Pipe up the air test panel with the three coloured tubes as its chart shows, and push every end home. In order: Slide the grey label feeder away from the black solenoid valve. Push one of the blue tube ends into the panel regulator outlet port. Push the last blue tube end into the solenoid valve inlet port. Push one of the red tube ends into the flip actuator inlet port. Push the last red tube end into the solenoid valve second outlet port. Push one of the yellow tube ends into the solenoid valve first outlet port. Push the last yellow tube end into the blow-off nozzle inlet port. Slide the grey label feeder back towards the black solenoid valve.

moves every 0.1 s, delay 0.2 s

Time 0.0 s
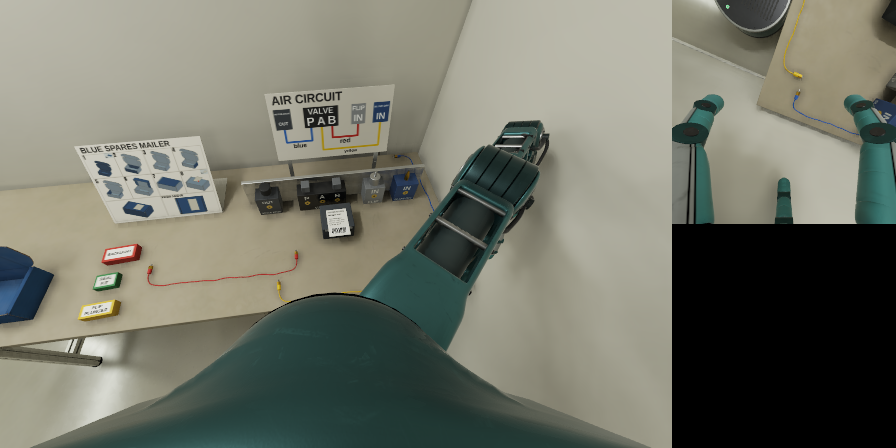C558 R595647344500600500498500600148t500416653i573542653m427542653e555570313

hold
R499501501500499500500
R496503506501496500500
R490508515502492501500
R482514525504486502500
R474520532505480503500
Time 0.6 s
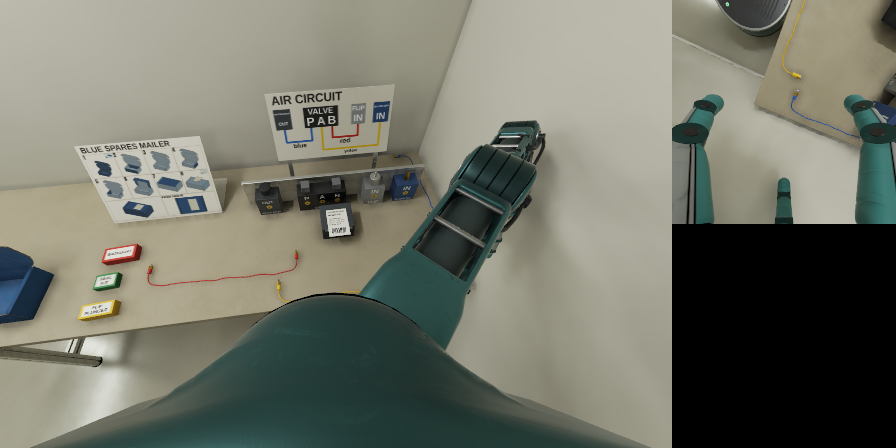C558 R593648347499600501492499600148t500416653i573542653m427542653e553572314

R466523538506474503500e476528512
R458526542506470503500e469535509
R449528542506466502500e464539508
R442530539506462502500
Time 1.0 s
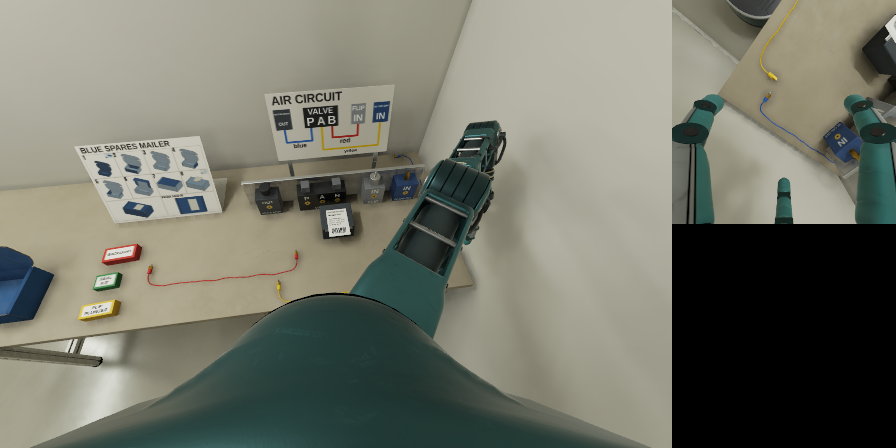C558 R578658362492599508456490589148t500416653i573542653m427542653e542584318

R436530534505459502500
R432530526504457500500
R431527519504456499500
R432525511503457498500
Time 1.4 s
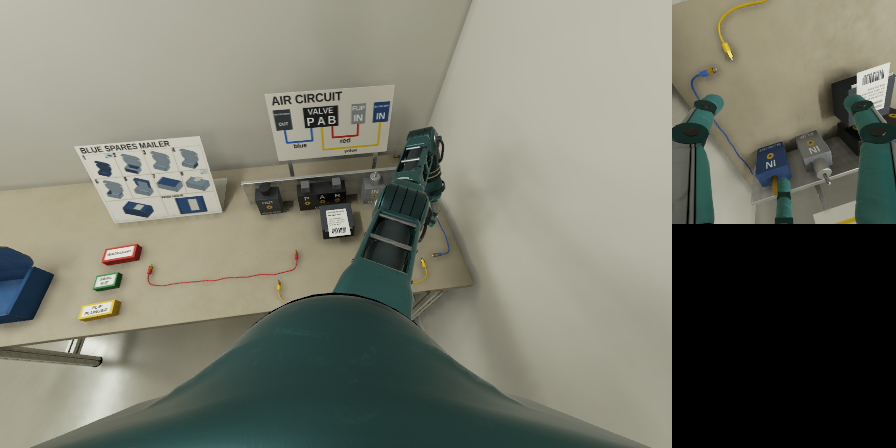C558 R547673377485599506410484539148t500416653i573542653m427542653e524602319

R436522504502458496500
R441519497502461495500
R448515493502464494500
R456511491501468494500
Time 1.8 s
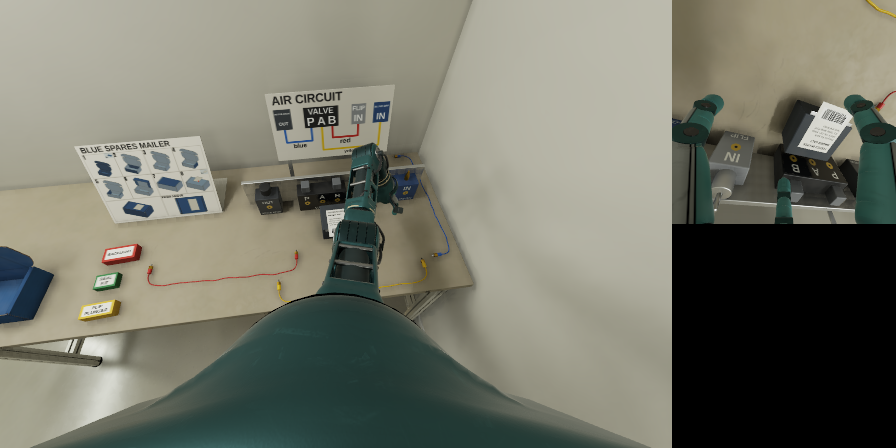C558 R523681379488599501402489486148t500416653i573542653m427542653e506620310

R464508491501473495500
R473505491501478495500
R480504492501484496500
R488502495501490498500
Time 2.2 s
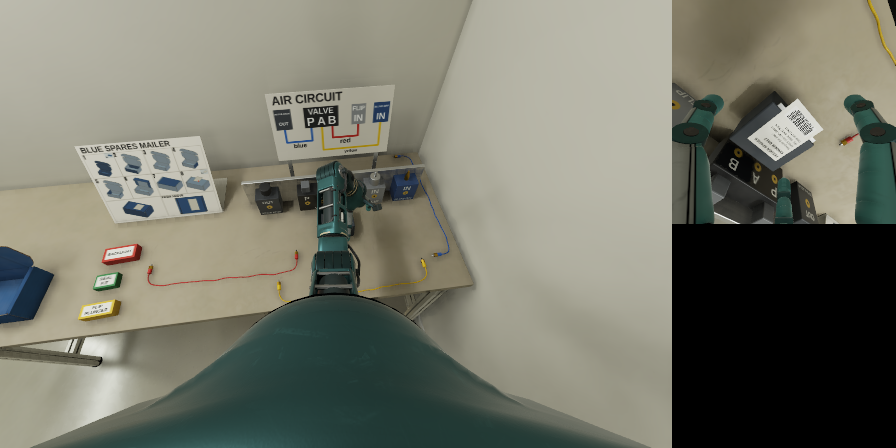C558 R507684375498600499416498446148t500416653i573542653m427542653e497629300

R494501498501495499500
hold
hold
hold
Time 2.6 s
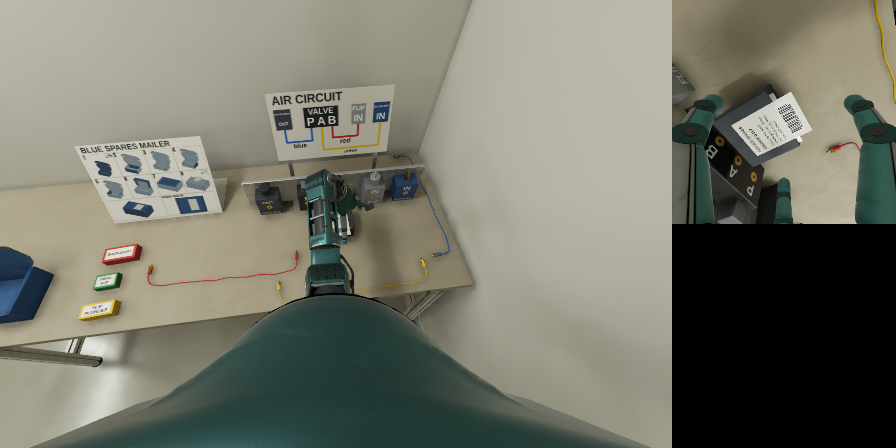C558 R503685373500600500422500438148t500416653i573542653m427542653e495632296

Rt500498499i502501499m498501499
Rt500492496i507504496m493504496
Rt500483490i515508491m485508491
Rt500480486i519511487m481511487
Rt500482487i516509488m484509488
hold
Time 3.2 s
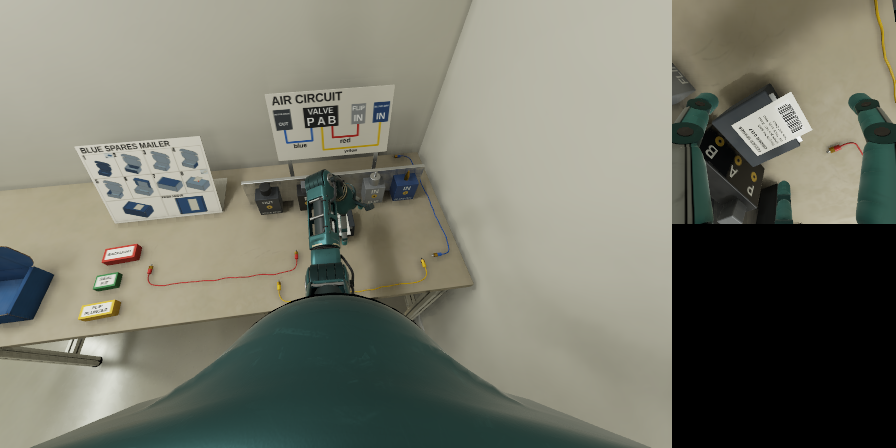C558 R503685373500600500422500438148t500404646i582547647m418547647e495631296

Rt500497496
hold
hold
R498512501t500511509i495497503m505497503
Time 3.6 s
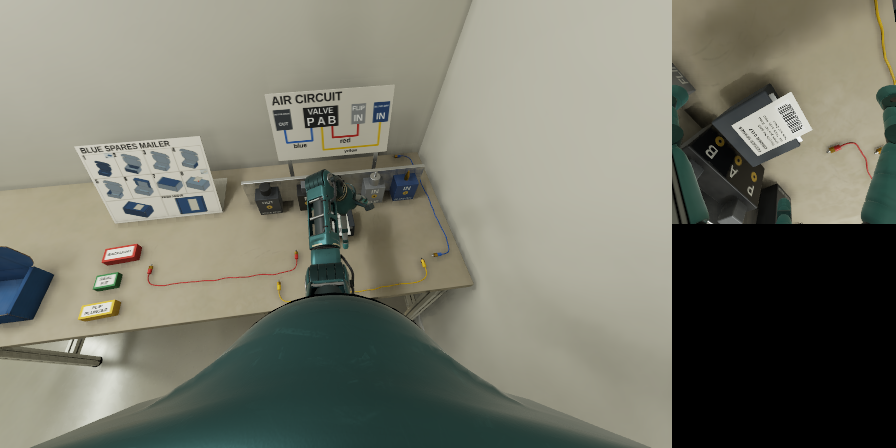C558 R503685373500600500422500438148t500391636i594554638m406554638e495631296

R496525502499501500500t500512510i490494507m510494507
R496532502t500512509i489494507m511494507
R497534502t500503502i491495506m509495506
R498528500t500502502
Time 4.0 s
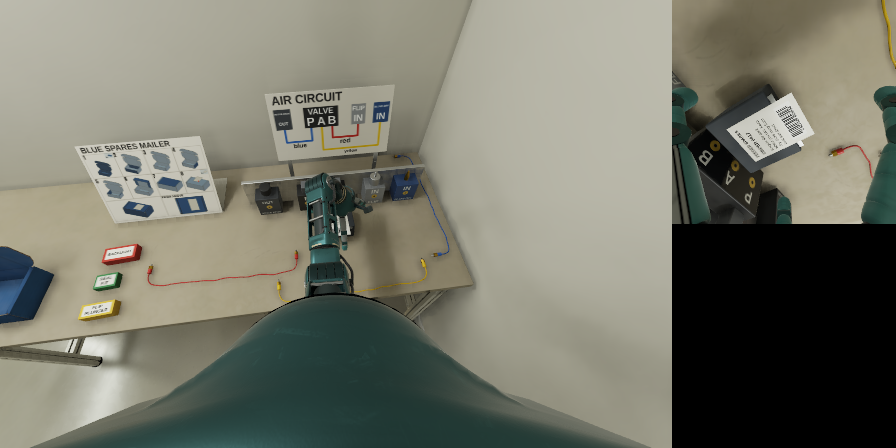C558 R502692374500600499421500439148t500402644i588551642m412551642e495630298

R499518500
R500509500t500498499i501500500m499500500
R500503500t500505501i492495504m508495504
Rt500502501i500500501m500500501
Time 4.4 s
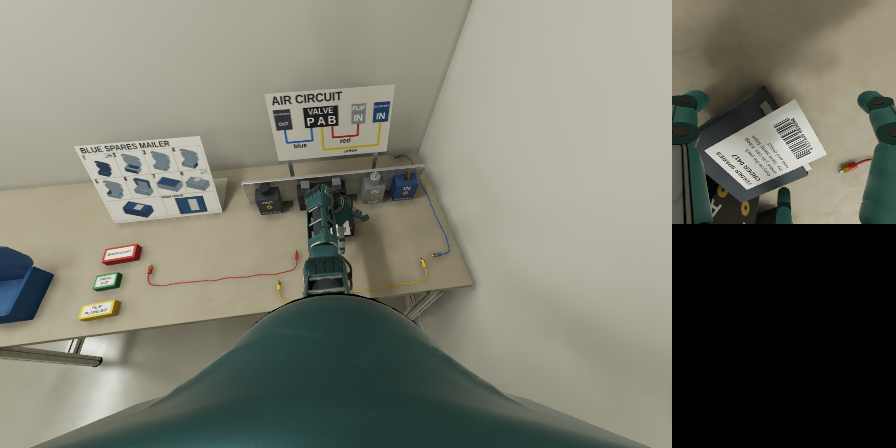C558 R501703374500600499421499439148t500404646i582547646m418547646e494629300

Rt500506503i495497503m505497503
Rt500499500i502501499m498501499
R500500499t500504503i496498503m504498503
R500500499501499500500t500509505i492496504m508496504
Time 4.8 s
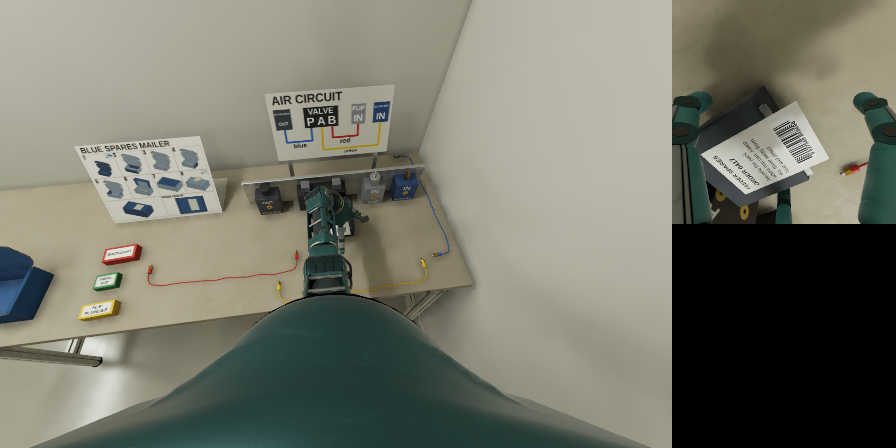C558 R501703374500600499421500439148t500408648i578545648m422545648e494629300

Rt500511505
Rt500510503i491495503m509495503
Rt500506501i491495501m509495501
Rt500504500i495497500m505497500
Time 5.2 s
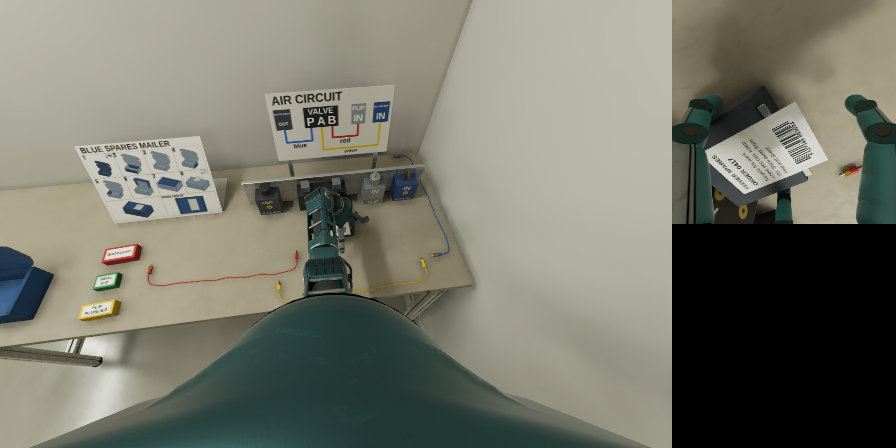C558 R501703374500600500422500438148t500418652i571541652m429541652e494630299

Rt500504500i496498500m504498500
R500500500t500498500m501499500
Rt500508503i486492503m515492503
Rt500519504i473484502m529483503
Rt500530504i463479499m539477500
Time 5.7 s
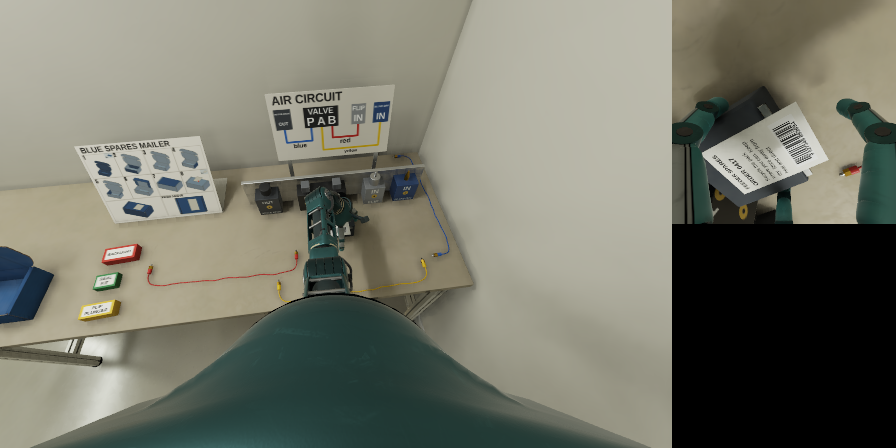C558 R501703374500600500422500438135t500420653i563536653m434538652e494630299

hold
Rt500530501i483490496m539477498
Rt500522501i504502500m530483500
Rt500515502i516509502m522487501
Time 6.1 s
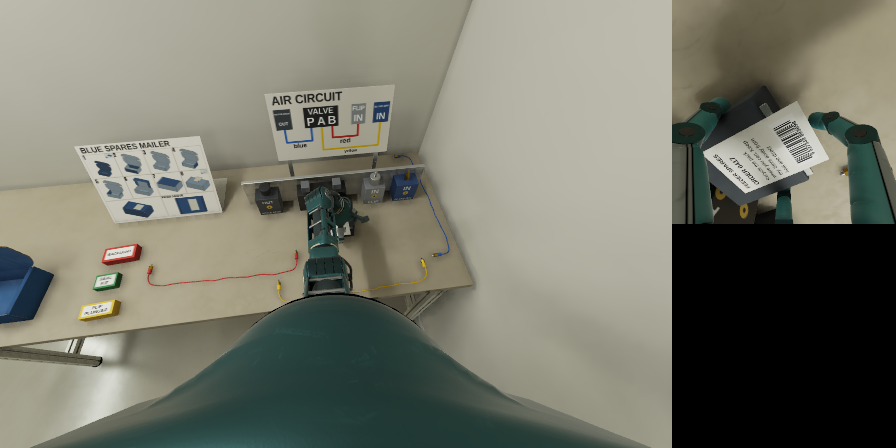C558 R501703374500600500422500438107t500423653i529517653m436537653e495629299

Rt500510503i522513503m517490502
Rt500508503i519511501m513492502
R499499497t500507502i515509499m510494502
R500499493t500507502i510506499m508495502
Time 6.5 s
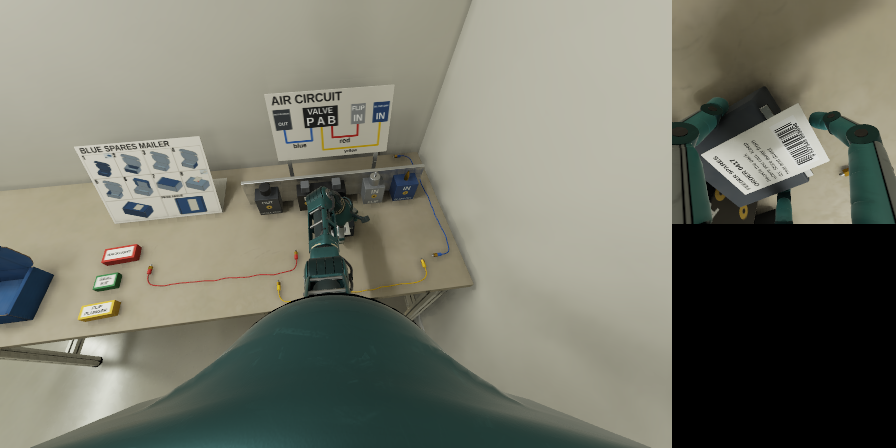C558 R501703374499600500422499437121t500420651i544525655m434538652e495629299

R501498487i507504499m507496501
R501498482t500505501i505503499m506496501
R502500482t500507502i499500500m510494502
R501501488t500512503i493496501m515491503
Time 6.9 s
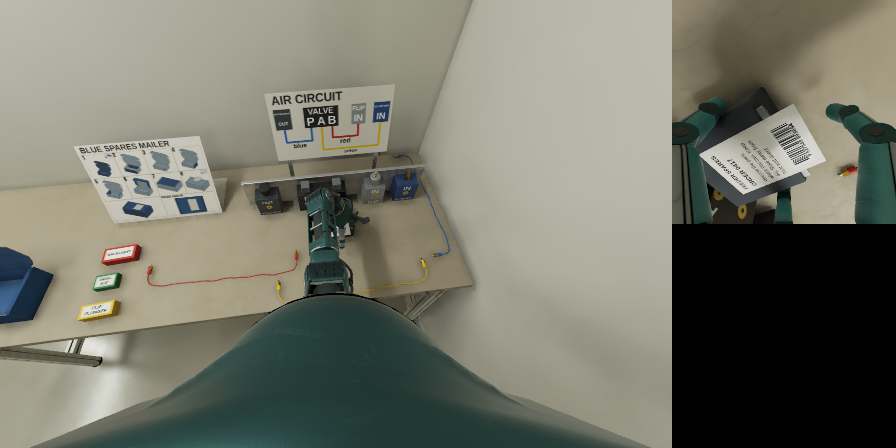C558 R502703370500600501422500438130t500421652i557533653m434538652e495633294

Rt500518503i485491500m522486502
Rt500521503i481489500m527484502
Rt500519503i488493500m525485502
R500503497502500500500t500512502i502501500m517490502
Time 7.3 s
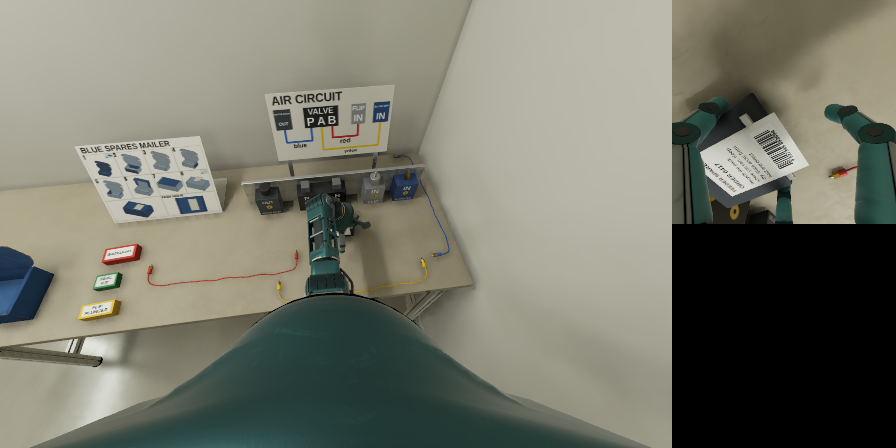C558 R502703368500600501422500438119t500423652i544526654m436537652e495634291

R500508500509500501500t500509502i511506500m513492502
R499512502515500502500t500507502i514508500m510493502
R498515503517501502500t500506502i511507500m508494502
R498515504513501502500t500506502i508505500m506496502
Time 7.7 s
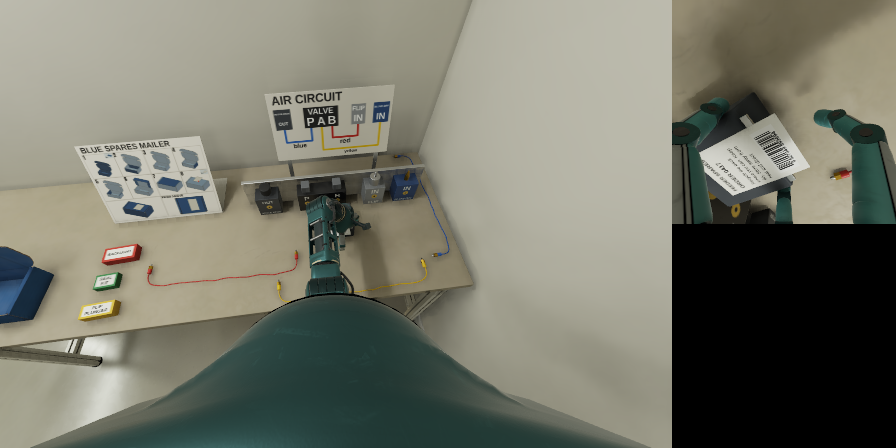C558 R502704370498599514422507438123t500421652i549528654m436537652e496638287

R498513504506501502500t500506502i506503499m505496501
Rt500506502m504496501
Rt500509503i499499500m508494502
Rt500514503i492495501m514490503
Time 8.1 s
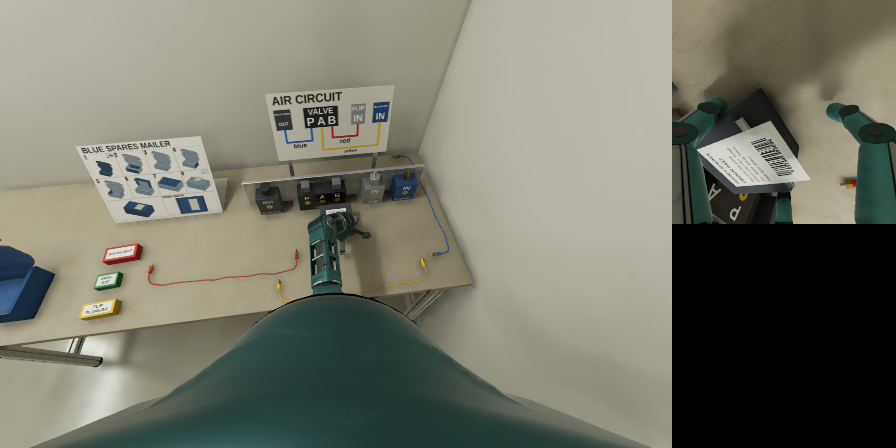C558 R502707371497596527421514440131t500420651i557533654m435538651e497641281

Rt500521504i482489501m525484503
Rt500531503i471483497m537477500
Rt500533503i473484496m541475499
Rm541475498
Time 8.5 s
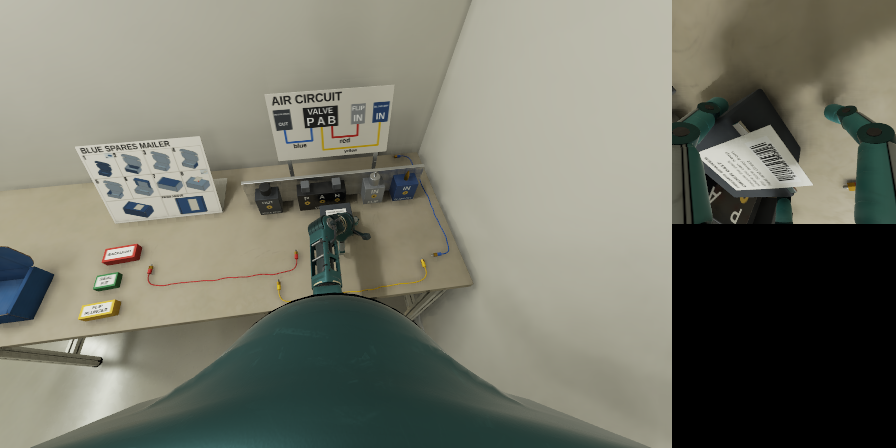C558 R502707371496596527421514440121t500422652i546527654m435537652e497641281

Ri493496499m541475499
Ri499500500m541475498
Rm541475499
R498502498499501499500m541475499
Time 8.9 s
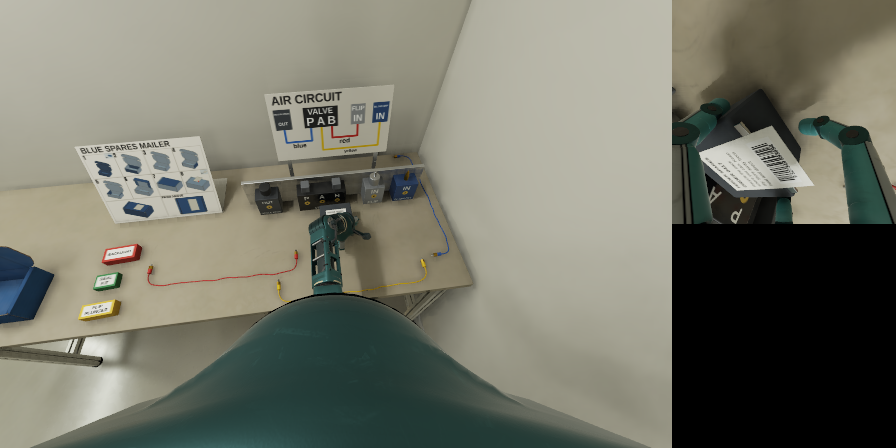C558 R502707371495596527421513440103t500423652i524514651m435538651e496641281

R498500495m541475499
R498499491m542474498
R499499486m542474498
R500499484t500531503m542474499
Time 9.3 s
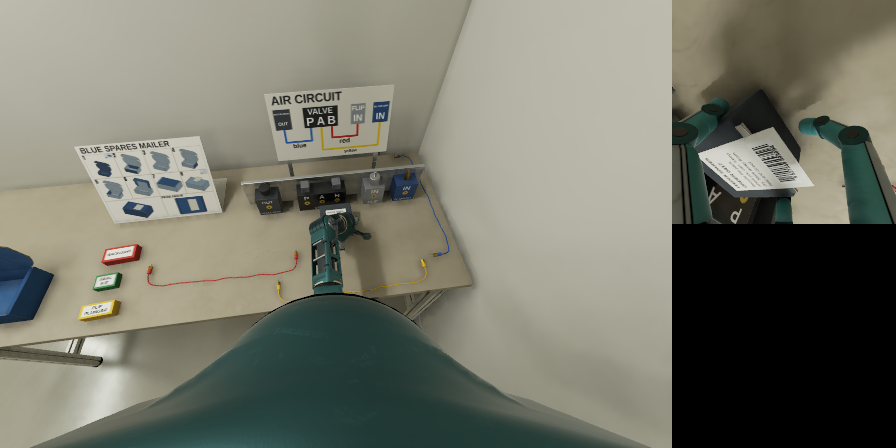C558 R502707369495596526421512440105t500423651i525514651m434538651e497641278

hold
R500499490
hold
hold
